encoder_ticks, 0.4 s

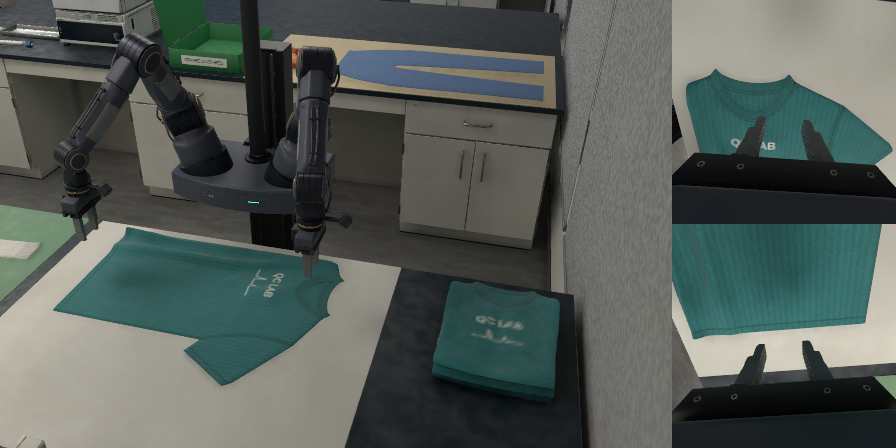R joints -25 47 -53 96 22 47 -120, 483 -300 140, 0 -1 -100, 100 0 0, 47. L joints -3 36 -25 94 -6 47 77, 486 332 143, 1 0 -100, 100 0 1, 46. Torso joints 573. Base. Camera 1796 743 1128, -82 -22 -53, -26 97 0
1762,2579,1441,3143,2299,2588,683,47,2011,2461,1764,3115,1979,2577,2929,46,573,0,0,2048

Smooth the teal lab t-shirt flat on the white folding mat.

1824,2655,1490,3053,2322,2590,694,47,2042,2553,1783,3025,2002,2575,2923,46,573,0,0,2048
